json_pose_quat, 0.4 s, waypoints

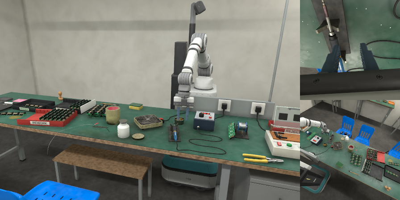R -29 -677 105, 0 -19 -98, 98 18 -4, 36. Base. Camera 103 -1832 569, -26 92 -30, 96 27 0
{"arm": {"position": [-0.029, -0.677, 0.105], "rotation": [0.062, 0.636, 0.766, -0.074], "gripper": 0.036}, "base": [0.000, 0.000, 0.000]}

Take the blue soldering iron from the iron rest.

{"arm": {"position": [-0.067, -0.697, 0.083], "rotation": [0.084, 0.629, 0.770, -0.068]}}
